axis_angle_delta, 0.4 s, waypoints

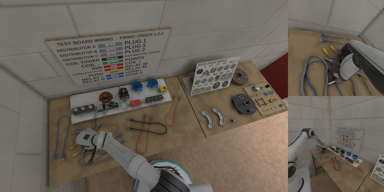R 463 642 2, -15 12 -98, 47 88 3, 0, tips 24 52 154, 26 81 156, 9 61 94, -14 57 84, -30 57 76. Base. Camera 360 365 989, 43 -14 -89, -9 -99 11

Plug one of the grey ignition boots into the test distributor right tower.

position: -0.1 -0.6 4.5; rotation: 0.21 0.63 -0.75 4.6; gripper: 0.0; thumb: 0.3 2.0 -1.0; index: 0.4 -1.9 -1.0; middle: 0.0 0.2 -0.4; ring: -0.1 0.2 -0.4; little: 0.0 0.1 -0.3
base: 0.0 0.0 0.0
